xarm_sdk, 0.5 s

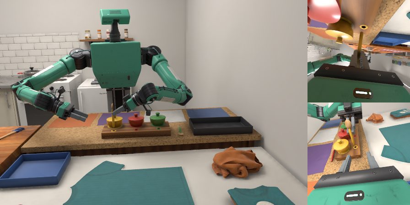R 626 -181 118, 9 90 -43, 100 -10 1, 50. L 616 -32 127, -19 -85 -50, 97 -23 1, 10. Base. Camera 1919 -21 503, -96 14 -25, 15 99 -3
right.set_servo_cartesian([626.1, -181.4, 117.6, 179.1, -64.7, 85.4])
right.set_gripper_position(384)
left.set_servo_cartesian([615.6, -32.2, 127.0, 179.0, 60.2, 76.0])
left.set_gripper_position(80)
base.move(0.0, 0.0, 0.0)

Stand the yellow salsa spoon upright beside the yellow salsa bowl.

right.set_servo_cartesian([626.2, -181.4, 117.5, 179.1, -64.7, 85.3])
left.set_servo_cartesian([618.2, -33.9, 114.0, 179.1, 60.1, 75.6])
left.set_gripper_position(2)
